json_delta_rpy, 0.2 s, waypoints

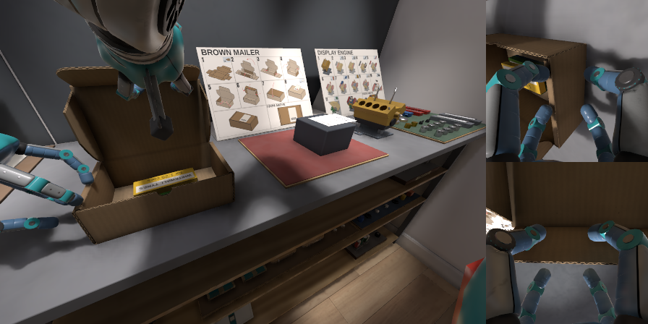R 477 -118 230, 93 -23 -29, 37 64 67, 59, tips 0 -37 123, 37 0 123, 0 36 123, -36 0 123. L 453 45 69, -14 -59 -80, -55 72 -43, 52, tips 0 32 123, 33 0 123, 0 -33 123, -32 0 123. Base. Head -35 31. Camera 149 -52 249, 69 -49 -52, -58 -81 0

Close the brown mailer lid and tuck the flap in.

{"right": {"position": {"x": -11.7, "y": 6.1, "z": 11.0}, "rotation": {"roll": 2.4, "pitch": 9.4, "yaw": 0.2}, "grip": 0.48, "thumb": {"thumb_x": 0.0, "thumb_y": -0.1, "thumb_z": 0.0}, "index": {"index_x": 0.3, "index_y": 0.0, "index_z": -0.1}, "middle": {"middle_x": 0.0, "middle_y": 0.6, "middle_z": 0.4}, "ring": {"ring_x": -0.6, "ring_y": 0.0, "ring_z": 0.0}}, "left": {"position": {"x": -1.0, "y": 0.2, "z": -9.6}, "rotation": {"roll": 1.1, "pitch": -0.6, "yaw": 0.1}, "grip": 0.40, "thumb": {"thumb_x": 0.0, "thumb_y": 0.2, "thumb_z": 0.0}, "index": {"index_x": -8.4, "index_y": 0.0, "index_z": -0.2}, "middle": {"middle_x": 0.0, "middle_y": 2.0, "middle_z": -1.0}, "ring": {"ring_x": 0.3, "ring_y": 0.0, "ring_z": -0.4}}, "head": {"pan": 0.2, "tilt": 0.0}}
